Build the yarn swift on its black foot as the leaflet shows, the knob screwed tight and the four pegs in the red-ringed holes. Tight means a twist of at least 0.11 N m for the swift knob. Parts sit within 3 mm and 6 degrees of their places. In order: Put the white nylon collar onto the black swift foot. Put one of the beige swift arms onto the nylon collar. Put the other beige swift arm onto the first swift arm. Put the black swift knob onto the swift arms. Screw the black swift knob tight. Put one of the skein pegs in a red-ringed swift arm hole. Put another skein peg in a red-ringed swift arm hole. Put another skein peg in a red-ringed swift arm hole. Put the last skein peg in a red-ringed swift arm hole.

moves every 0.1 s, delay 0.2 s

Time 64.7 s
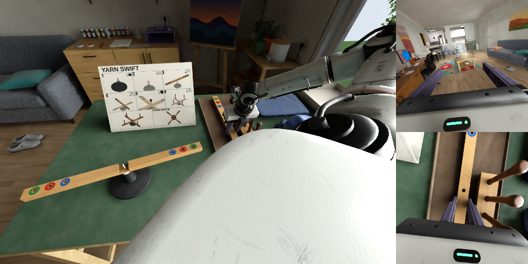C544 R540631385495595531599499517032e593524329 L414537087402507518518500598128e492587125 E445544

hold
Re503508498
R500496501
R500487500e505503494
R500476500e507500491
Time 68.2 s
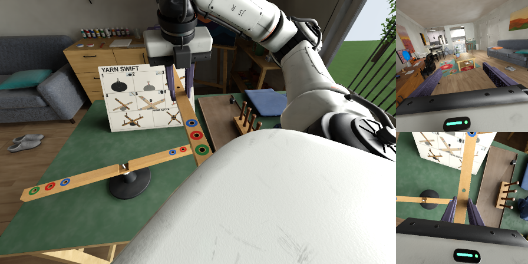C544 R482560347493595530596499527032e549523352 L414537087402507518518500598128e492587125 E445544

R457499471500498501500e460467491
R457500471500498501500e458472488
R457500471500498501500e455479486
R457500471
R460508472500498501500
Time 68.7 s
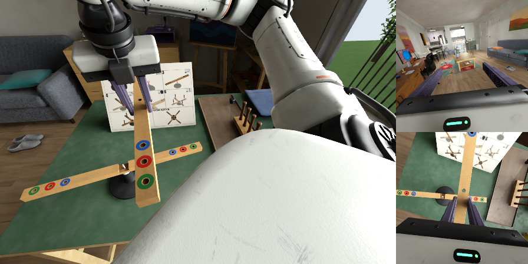C544 R457560331492595530596499529032e524507347 L414537087402507518518500598128e492587125 E445544

R464520475
R474534483500498501500
R487545492
R497551498
R500551499499498500500
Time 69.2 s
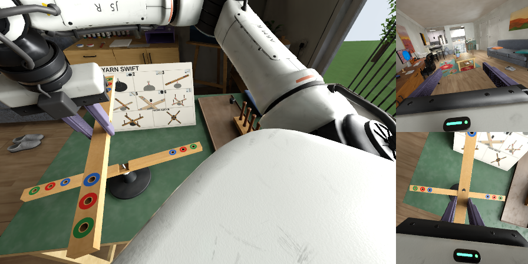C544 R439572319491595530595499532032e506511342 L414537087402507518518500598128e492587125 E445544

R500548500
R501544500500499500500
R501535500
R500525499
R500514499
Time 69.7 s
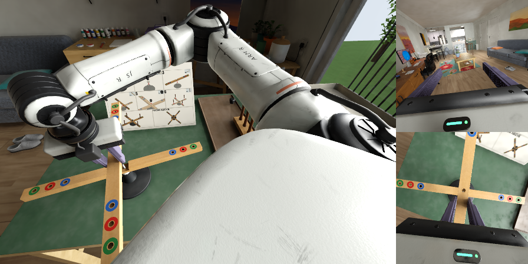C544 R439599318491595529594499534032e503523345 L414537087402507518518500598128e492587125 E445544

R500505500
hold
hold
hold
R501504500
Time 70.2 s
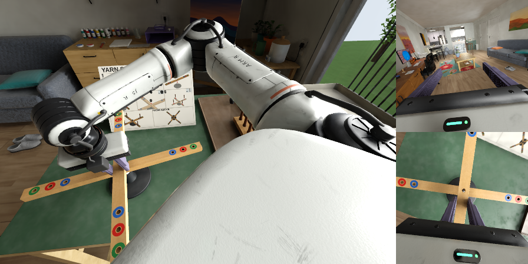C544 R439604318491595529594499534032e503525345 L414537087402507518518500598128e492587125 E445544

R501509500
R500511500
R500510500
R500509500
R500507500
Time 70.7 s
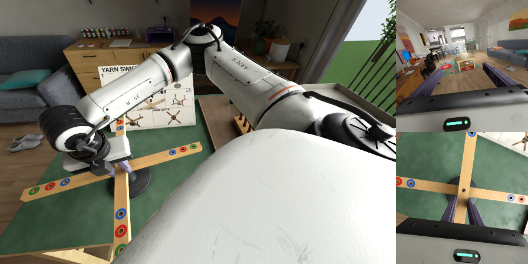C544 R439609318491595529594499534032e502528345 L414537087402507518518500598128e492587125 E445544

hold
R500500500
hold
hold
R500504500
R500508500
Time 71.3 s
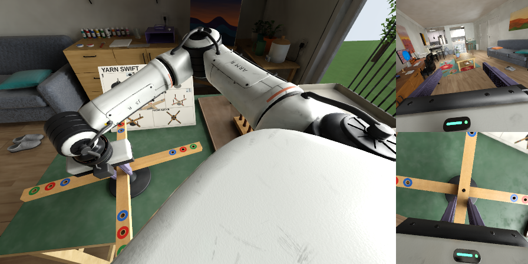C544 R439611318491595529594499534032e502529345 L414537087402507518518500598128e492587125 E445544

R500508500
R500507500500500500513
hold
hold
hold
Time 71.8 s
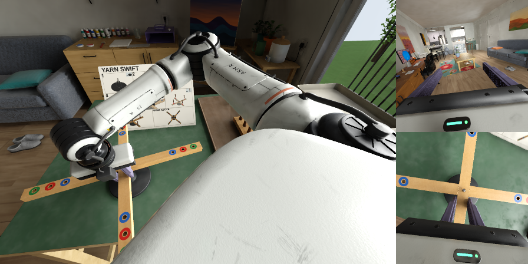C544 R439615319491595529594499534032e501531345 L414537087402507518518500598128e492587125 E445544

hold
hold
hold
hold
R500490500
R502480502
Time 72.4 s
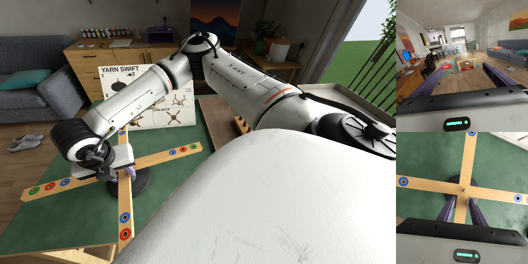C544 R439615318491595529594499534045e501531345 L414537087402507518518500598128e492587125 E445544

R510477512501501500500
R519480523501502500500
R526487533501503500500
R532495540502504500500e544495514
R535499542502504500500
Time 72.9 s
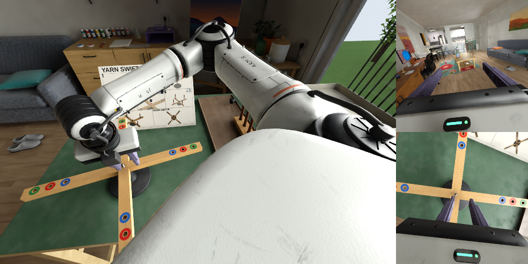C544 R446605328491595530595499531045e513526349 L414537087402507518518500598128e492587125 E445544

R535500542502503500500
R534502542502503500500
R534502542502504500500
R534501542502504500500
R534501541502504500500
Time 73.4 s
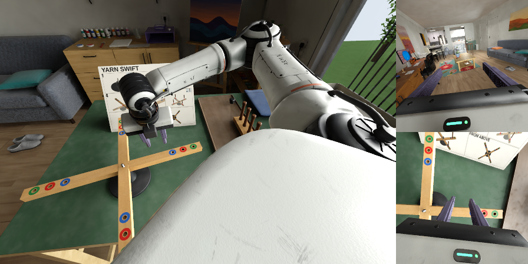C544 R466605351492594534597499525045e541528353 L414537087402507518518500598128e492587125 E445544

R534501541502504500500e540504493
R534501542502503500500
R534500542502503500500
R534501542502504500500
R534502542502504500500
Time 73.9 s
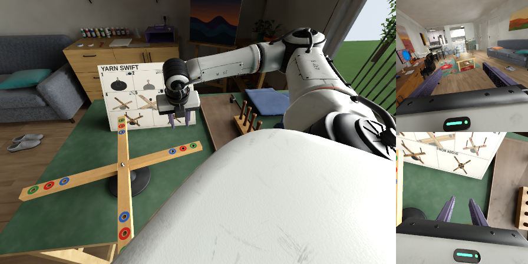C544 R485604374494593537598499518045e564532349 L414536087402507518518500598128e492587124 E445544

R535501541503504500500e524505489
R535501541503504500500
R534501542502504500500
R534501542502503500500
R534501542502503500500
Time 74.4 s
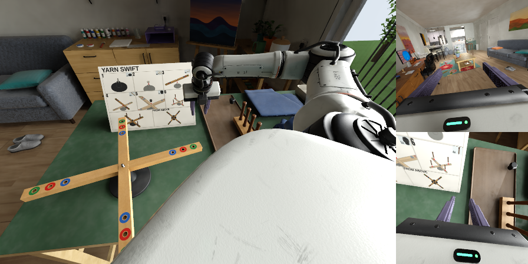C544 R505606397497591540599499511045e577537343 L414537087402507518518500598128e492587125 E445544

R534501541502504500500
R534501541503504501500
R534501542503503501500
R534501542502503500500
R533501541502504500500
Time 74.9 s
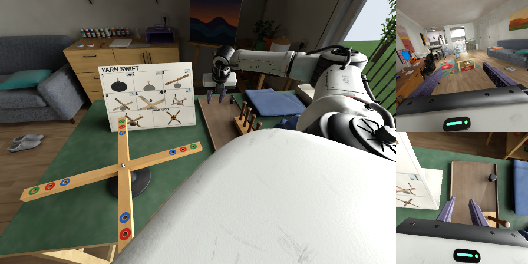C544 R524607421498590544600499505045e581538341 L414537087402507518518500598128e492587125 E445544

R533501541503504500500
R533501541503504500500
R532502541502503500500
R530504538502503500500
R525508532502503500500e475497512 Le500500500
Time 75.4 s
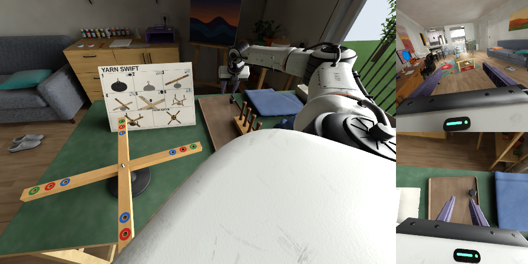C544 R544608443501589546600500498045e574537345 L414537087402507518518500598128e492587125 E445544

R516511521502502500500
R507509512502502500500
R502507504
R499503501501500500500
hold
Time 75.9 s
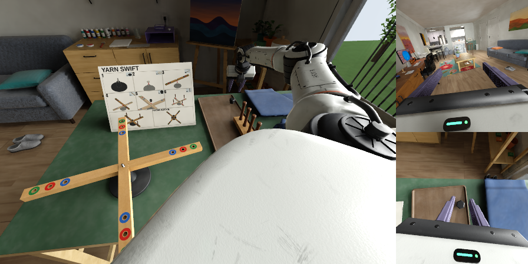C544 R552612453503588548600500494045e565537349 L414537087402507518518500598128e492587125 E445544

hold
R500510499
R500521498
R500528499
R500529499
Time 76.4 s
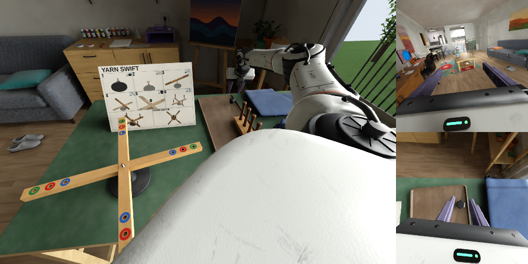C544 R552617453503587549600500494045e564538349 L414537087402507518518500598128e492587125 E445544

R499524499
R500516500
R500508500
hold
hold
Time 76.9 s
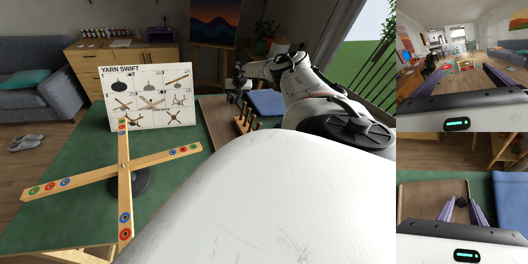C544 R552628453503587549600500494045e560543350 L414537087402507518518500598128e492587125 E445544

hold
R500500500499500500460
R500500500500500500460
R499500500500500500460
hold
hold
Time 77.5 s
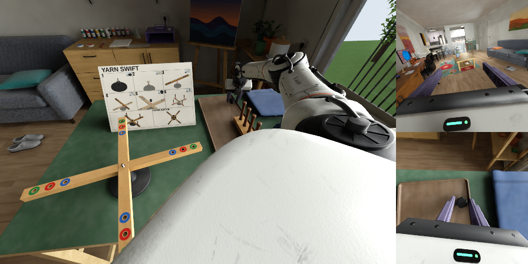C544 R552628453503587548600500494045e560543350 L414537087402507518518500598128e492587125 E445544

R500500500500500500462
R500500500
hold
R499495500
R499485499
R493479491500498500500
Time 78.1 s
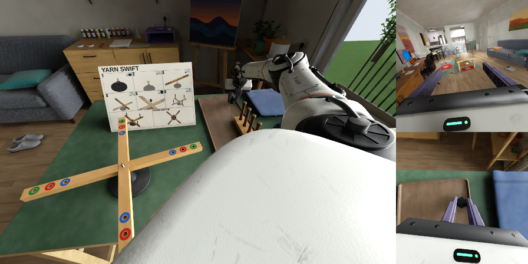C544 R552628453503588548600500494030e560543350 L414537087402507518518500598128e492587125 E445544

R481478479500495500500
R472481469500493500500
R467486464500493501500
R465491462499493501500
R465493462499493500500
